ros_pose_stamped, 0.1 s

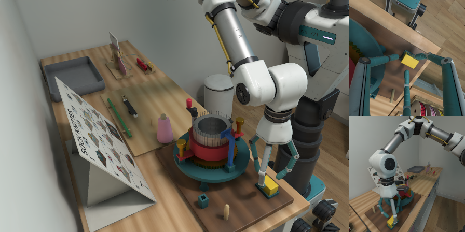R 404 145 66, -1 3 -100, 7 100 3, 50, tips 0 -31 199, 28 16 199, -27 15 199. Base. Camera 863 452 648, -41 -70 -58, -85 53 -5
pose: {position: {x: 0.4037, y: 0.1451, z: 0.0665}, orientation: {x: -0.036, y: -0.999, z: -0.016, w: 0.005}}
gripper: {position: 0.0498}
thumb: {thumb_x: 0.0000, thumb_y: -0.0312, thumb_z: 0.1995}
index: {index_x: 0.0277, index_y: 0.0160, index_z: 0.1994}
middle: {middle_x: -0.0266, middle_y: 0.0154, middle_z: 0.1994}
base: {forward: 0.0000, left: 0.0000, turn_left: 0.000}

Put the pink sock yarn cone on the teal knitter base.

pose: {position: {x: 0.4040, y: 0.1449, z: 0.0687}, orientation: {x: -0.036, y: -0.999, z: -0.015, w: 0.005}}
gripper: {position: 0.0536}
thumb: {thumb_x: 0.0000, thumb_y: -0.0342, thumb_z: 0.1995}
index: {index_x: 0.0297, index_y: 0.0170, index_z: 0.1994}
middle: {middle_x: -0.0297, middle_y: 0.0174, middle_z: 0.1994}
